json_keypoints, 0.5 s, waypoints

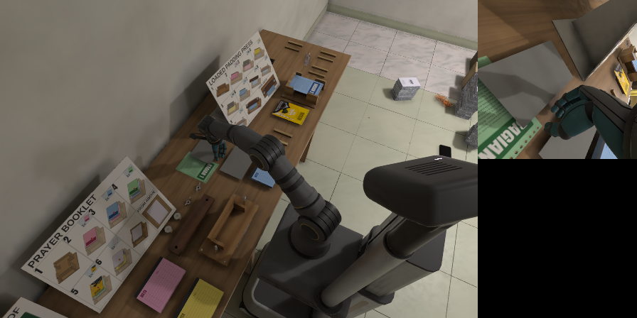R 526 -176 28, -18 40 -90, 1 -91 -40, 19, tips 12 23 104, 18 55 105, 4 55 105. Base. Camera 105 445 1097, 26 -50 -82, -89 -46 0
{"arm": {"points": [547.6, -223.8, 136.1, 525.5, -158.3, 36.1, 526.0, -194.4, 20.1], "thumb": [12.3, 23.3, 104.3], "index": [17.7, 55.3, 105.1], "middle": [3.9, 55.4, 105.2]}, "base": [0.0, 0.0, 0.000]}

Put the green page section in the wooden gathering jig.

{"arm": {"points": [547.7, -224.0, 123.7, 525.6, -158.6, 23.6, 526.2, -194.5, 7.8], "thumb": [12.3, 23.4, 104.3], "index": [17.7, 55.5, 105.1], "middle": [3.9, 55.5, 105.2]}, "base": [-0.1, 0.0, 0.000]}
